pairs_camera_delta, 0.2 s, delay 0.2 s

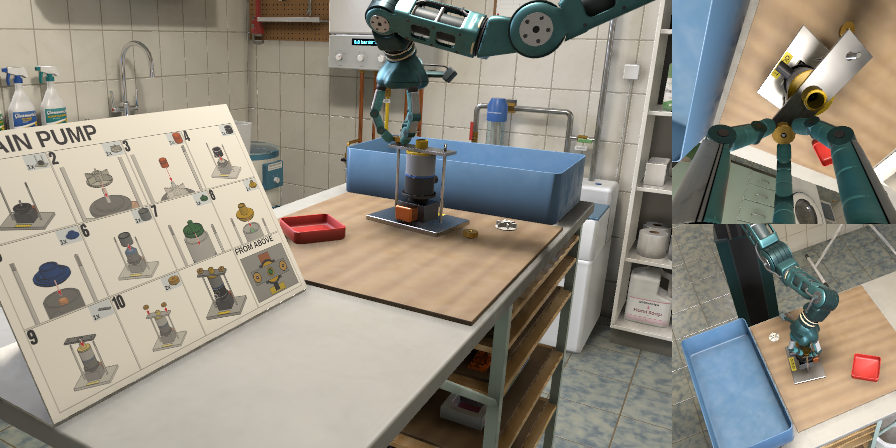R 126 -177 1270, -2 96 29, -56 23 -80, 24, tips 0 -20 152, 17 10 153, -18 10 153. Base. Camera 371, 2 -96 -29

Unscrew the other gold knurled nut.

position x=+1 y=+0 z=+0 rotation rx=+0.7 ry=-47.7 rz=-14.5 grip=-16 thumb thumb_x=+0 thumb_y=+10 thumb_z=-4 index index_x=-14 index_y=-8 index_z=-8 middle middle_x=+13 middle_y=-7 middle_z=-7 | base forward=+0 left=+0 turn_left=+0.0
